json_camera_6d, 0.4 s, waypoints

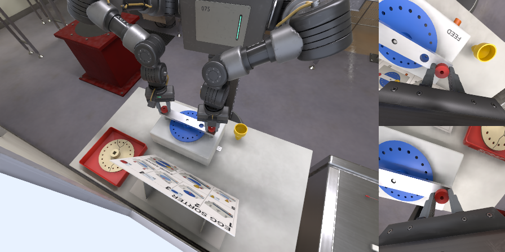R -112 -77 803, 6 54 84, -100 6 3, 30. L 92 7 737, 6 54 84, 99 10 -13, 30. Base. Camera 787, -6 -54 -84
{"right": {"position": [-0.112, -0.077, 0.803], "rotation": [0.033, 0.839, -0.543, -0.998, 0.058, 0.029], "gripper": 0.030}, "left": {"position": [0.092, 0.007, 0.737], "rotation": [0.152, -0.836, 0.527, 0.987, 0.096, -0.132], "gripper": 0.030}, "base": [0.000, 0.000, 0.000]}

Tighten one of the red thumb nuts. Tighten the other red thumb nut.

{"right": {"position": [-0.112, -0.077, 0.803], "rotation": [-0.771, 0.556, -0.311, -0.634, -0.627, 0.452], "gripper": 0.025}, "left": {"position": [0.092, 0.007, 0.738], "rotation": [0.875, -0.434, 0.216, 0.481, 0.721, -0.500], "gripper": 0.026}, "base": [0.000, 0.000, 0.000]}
